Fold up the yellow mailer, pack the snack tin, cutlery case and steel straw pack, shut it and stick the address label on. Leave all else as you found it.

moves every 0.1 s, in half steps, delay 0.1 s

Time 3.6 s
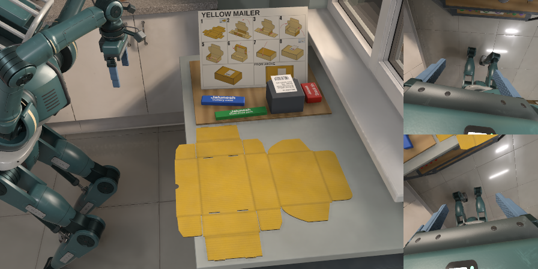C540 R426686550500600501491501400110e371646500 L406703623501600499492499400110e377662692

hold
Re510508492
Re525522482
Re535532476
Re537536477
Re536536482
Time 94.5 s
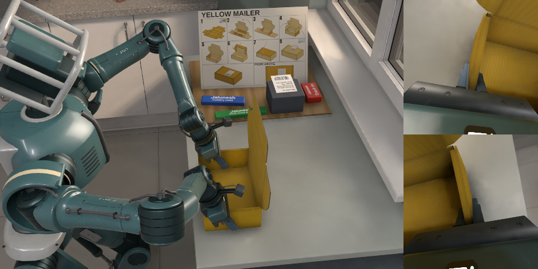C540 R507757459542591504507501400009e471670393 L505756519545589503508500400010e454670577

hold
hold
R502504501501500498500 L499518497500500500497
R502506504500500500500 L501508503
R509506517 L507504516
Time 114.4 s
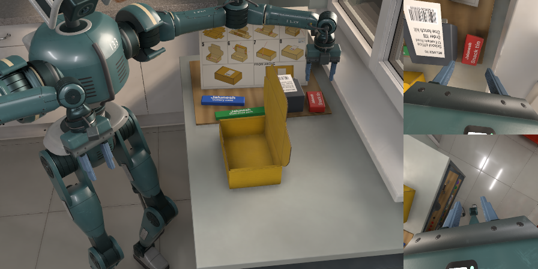C540 R428692450519597482429500429044e348638431 L590727595500600500600500496071e517669610

L501500503500502500500
hold
hold
hold
L502502501
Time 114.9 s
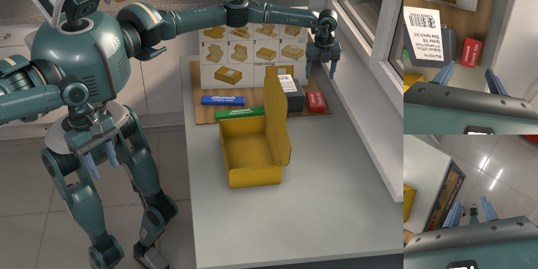C540 R429692451519597482430500429044e350638432 L591727597500600500600500495071e517668612

hold
hold
hold
L502474501505534496539
L501454503508570491500
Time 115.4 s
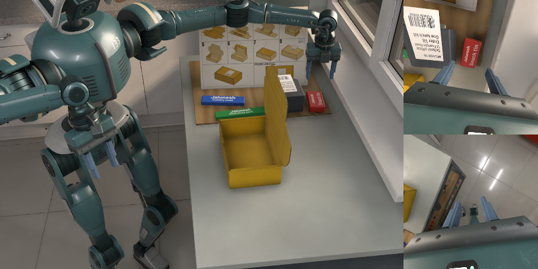C540 R430692451518597482430500429044e350638432 L591725598501600501599499487072e517668613

L498480503509586489500
L495526504511586490500
L498556503511586490500
L499564502509586489500
L500564500509586489500
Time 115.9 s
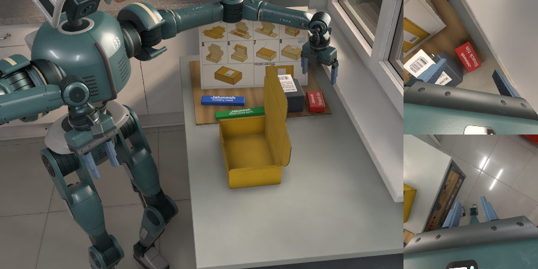C540 R430692451518597482430500429044e350638432 L591729598513599505566495425110e513668620

L501562498509586489500
L501560498508584491500
L498554499508576491500
L498534499506548494500
L500514500
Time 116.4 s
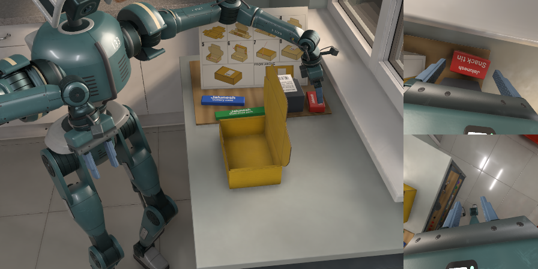C540 R430692451519597482430500429044e350638432 L591745598524597499499499400110e510672626

L500504500
hold
hold
L500500500
L501502498
L501512498
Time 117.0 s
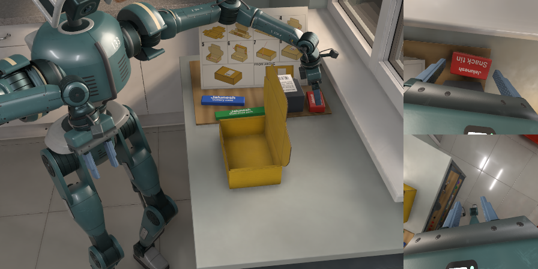C540 R430692451519597482430500429044e350638432 L591746598524597499496500400110e510672626

L498522499
L498528499
L500530500
L502528501
L500524500
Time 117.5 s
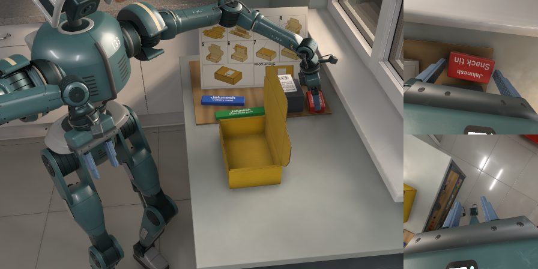C540 R430692451519597482430500429044e350638432 L591753598524597499496500400110e511674624

L500516500
L500510500
hold
hold
L500500500500502500497
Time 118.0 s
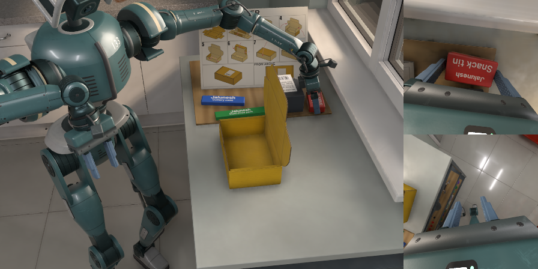C540 R430692451519597482430500429044e350638432 L591755598524597499496500400110e512675623

hold
L500500500500500500497
L500500500500500500497
L500500500500500500497
L500500500500500500497
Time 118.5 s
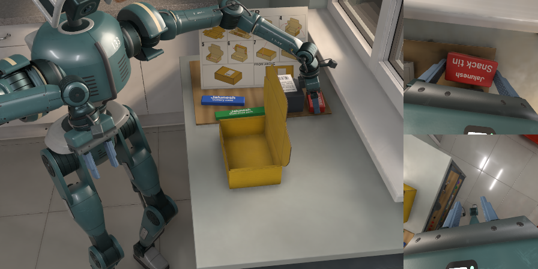C540 R430692451519597482430500429044e350638432 L591755598524597498495500400103e512675623

L500500500500500500497
L500500500500500500497
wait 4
L500470500
L500438500
L502402501500498500500
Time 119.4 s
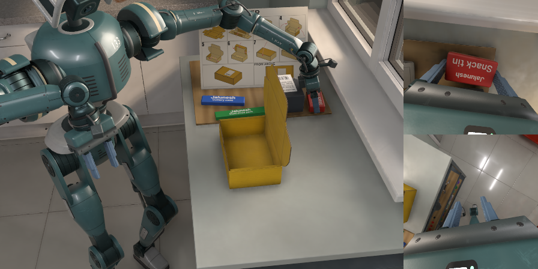C540 R430692451518597482430500429044e350638432 L591751598524597498495500400100e511673625

L500384500500498500500
L500372500500498500500
L502374501500498500500
L502372501500496500500
Re500500500 L502374501e504474493
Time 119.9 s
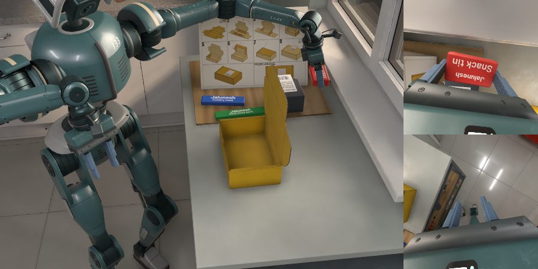C540 R430692451519597482430500429044e350638432 L591723598524597499497499400100e508668629

L501374498500498500500
L497374494500498500500
L483380481
L469386466501496498500
L448410446
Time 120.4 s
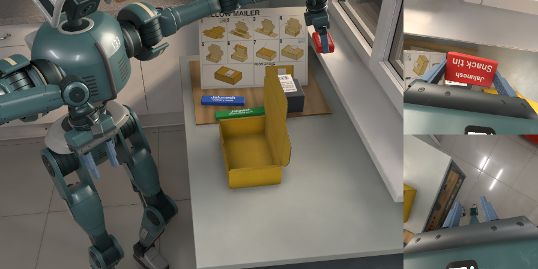C540 R430692451518597482430500429044e350638432 L589690597524597499499499400100e511662625

L432436427500498500500
L420466415502498501500
L414486410501496503500
L412498406
L412502406499498502500e504490489
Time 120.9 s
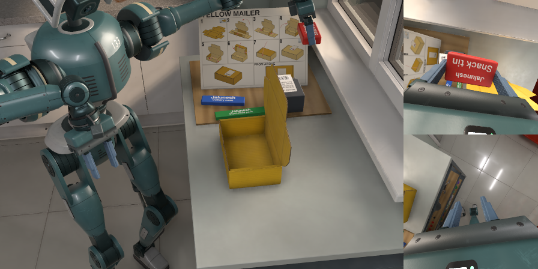C540 R430692451518597482430500429044e350638432 L571675578525597501502500400100e511659624

L409504407e509488480
L410502405499498502500
L410504405499498502500
L410506405499498502500e518476450
L411514408499498502500e515472451
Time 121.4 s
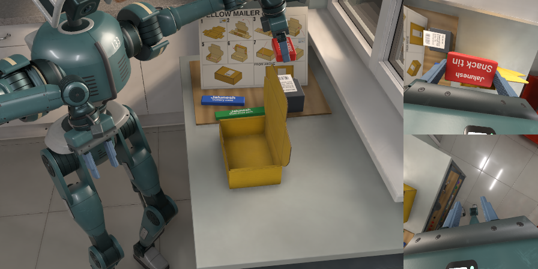C540 R430692451518597482430500429044e350638432 L548674554525597501504500400100e515656617

L416528411e512470452
L426556421499498502500e511482453
L438584436499496502500
L458608457
L477620477
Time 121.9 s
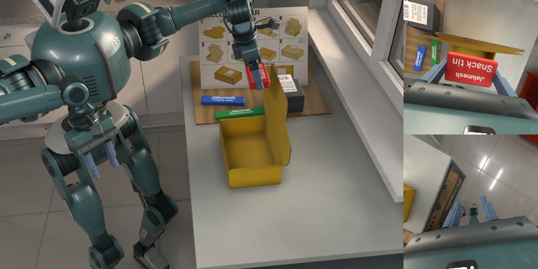C540 R429692451518597482430500429044e350638432 L526688531525597502507500400100e519653603

L491626492499498502500
L497628498
L498628499499498502500
L498620499
L497598501500498500500
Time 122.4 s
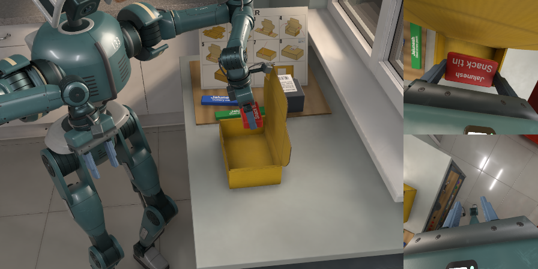C540 R430692451519597482430500429044e350638432 L525718529524597502509500400100e520663602

L499568502
L500536500
L500516500
hold
hold
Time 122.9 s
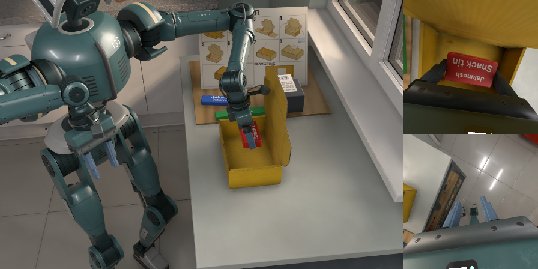C540 R430692451519597482430500429044e350638432 L525735529524597502510500400100e520669601

hold
L497534498
L492570498
L490588497
L493580496498498499500
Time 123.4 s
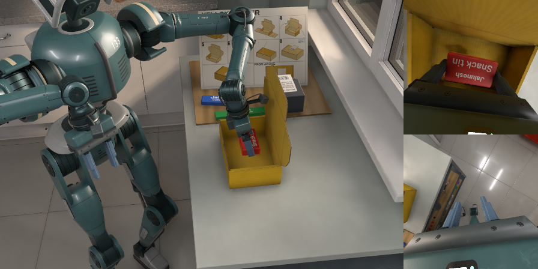C540 R430692451519597482430500429044e350638432 L523747528524597503510500400100e520674599

L495560497
L497540501
L500520500
L500510500499500502510
L500504500
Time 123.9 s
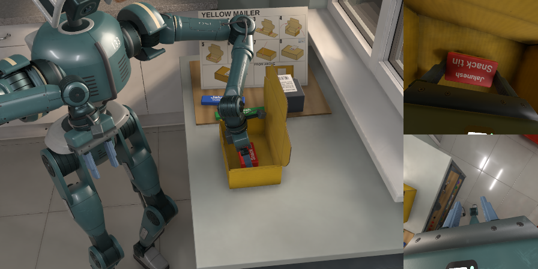C540 R430692451519597482430500429044e350638432 L523757528524597502511499401100e520678597

hold
hold
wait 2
L500452500e501476505
L500402500e502454513
L500378504
